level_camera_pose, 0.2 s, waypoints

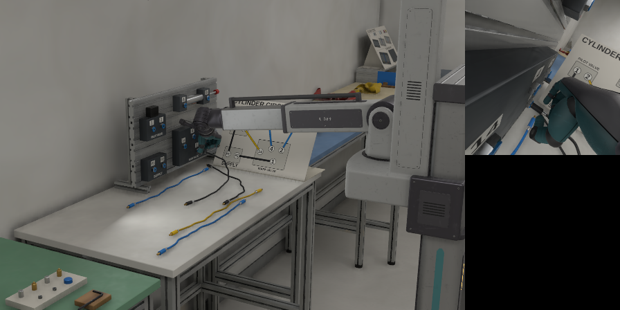R -111 724 2639, -18 95 24, 38 -16 91, 11, tips 18 26 104, 17 69 105, 6 36 87, -9 31 79, -18 32 70. Base. Camera 809, 0 27 96, 100 0 0
R472681910482595524538484591011t500500500i500500500m500500500r500500500l500500500 B500500500

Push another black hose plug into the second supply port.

R474676903481595523532484594011r500500499
